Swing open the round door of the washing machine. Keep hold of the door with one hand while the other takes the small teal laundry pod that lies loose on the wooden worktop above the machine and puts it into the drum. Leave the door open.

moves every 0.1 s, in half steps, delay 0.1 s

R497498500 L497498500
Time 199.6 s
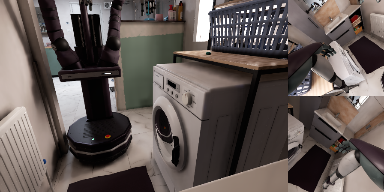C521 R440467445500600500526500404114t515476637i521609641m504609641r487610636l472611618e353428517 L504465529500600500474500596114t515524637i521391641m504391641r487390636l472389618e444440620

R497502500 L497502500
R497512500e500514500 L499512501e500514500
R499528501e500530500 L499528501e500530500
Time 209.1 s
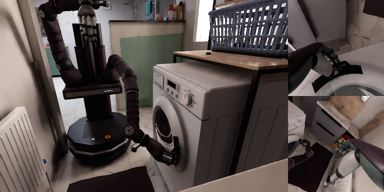C521 R440503445500600500527500404106t515482639i521602641m504603641r488603636l473605621e351463518 L533644400586547521476500597008t515464639i521440640m504442640r487446636l472441620e475562490

R446544537502480477500t500512500i500488500m500488500r500488500l500490499 L435496493500510500500r500504498
R437556540505474472500t500512500i500488500m500488500r500488500l500489499 L414496492500512500500i498517494m501508496l500503499
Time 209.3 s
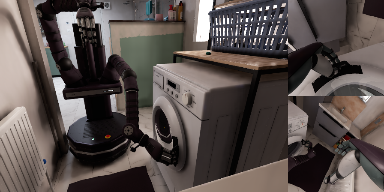C521 R437506448506600501532498405087t515491640i521593641m504593641r488594636l473596621e341461522 L530644399586547519478500598007t515463639i521440640m504443640r488447636l472441621e475560490

R434568542508470469500t500505501i500497500m500498500r500494500l500494500 L399496495500514500500
R439576538509466467500t500516500i500492499m500496499r500497500l500496500 L388496498500516500500r501503499
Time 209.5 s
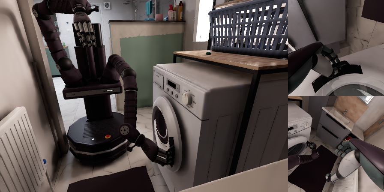C521 R433509450512599502537497407075t515497640i521587641m504587641r488587636l473590621e337461524 L525645399586547517481500598006t515463639i521441640m504443640r487448635l472441621e475559489

R447584532509464467500t500506500i500497500m500498500l500499500 L378496503500516500500
R461590521512464470500t500512499i500492499m500495499 L369496510500518500500
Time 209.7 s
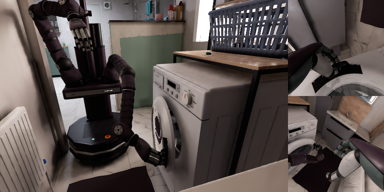C521 R429515453520598506545496411069t515502640i521585640m504587640r488585636l473587621e329462528 L516645398587547513485500599006t515464639i521441640m504444640r487448635l472442620e473556488

R477598506514464471500t500492499i500502500m500499500 L365496517500518500500e471468486
R503606489515464476500 L363496524499520499500t504472488i499515494m500506498r500501500e474470489
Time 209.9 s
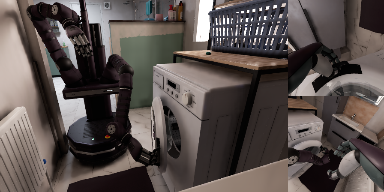C521 R425524456529595513556494417056t515510640i521579640m504583640r488585636l473587620e324462531 L504645399588547508492500600006t515464639i521441640m504444640r488448635l472442620e470551486

R526614473517464480500t500491500m500501501 L363496530497518500500
R550614459517464485500 L365496537499520499500
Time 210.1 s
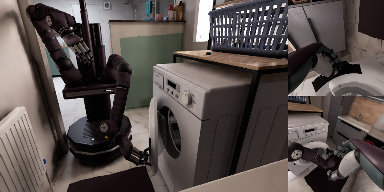C521 R425533456534592520564493423066t515502639i521582640m504583640r488585636l473587620e328462525 L493645401588547502497500600006t515464639i521441640m504444640r488448635l472442620e468548486

R568610452517466491500 L367496544500518500500
R582606452516470498500 L368496551500518500500
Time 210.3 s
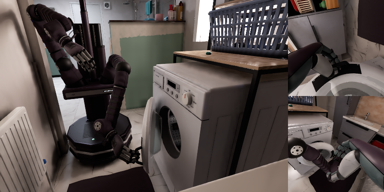C521 R429542453535590527571494430068t515500640i521583640m504584641r488585636l473587620e336464515 L482645403588547497503500600006t514464639i521442640m504444640r488449635l472442620e465546485

R592602453516476504500 L371496557500518500500r500499500
R601598458513480510500 L375496561500520500500
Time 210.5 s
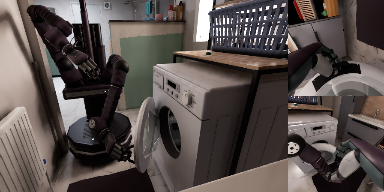C521 R434549450533589533575496434068t515500640i521583640m504584641r488585636l473587620e340466510 L474645406588547494507500600006t514464639i521442640m504445640r488449635l472442620e464545485

R607592461512482514500 L383496565500518500500
R610588464510484515500 L394496565500518500500t505471487i499514495r500502499e470492494
